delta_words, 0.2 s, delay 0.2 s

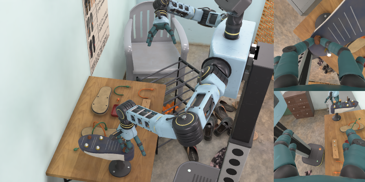R 126 924 1422, -1 51 -86, -97 19 13, 112, tips 19 -66 131, 19 66 131, -19 66 131, -19 -66 131. L -39 1157 938, 0 100 0, -64 0 77, 10, tips 19 8 131, 19 -18 133, -19 -91 115, -19 92 115. Base. Camera 1341, 0 66 75, 100 0 0

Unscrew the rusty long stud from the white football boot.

R near 2 tipaway 0 L left 18 down 2 away 2 ccw 66 close 10t500487494i500507498m500500500r500500500 B500500500
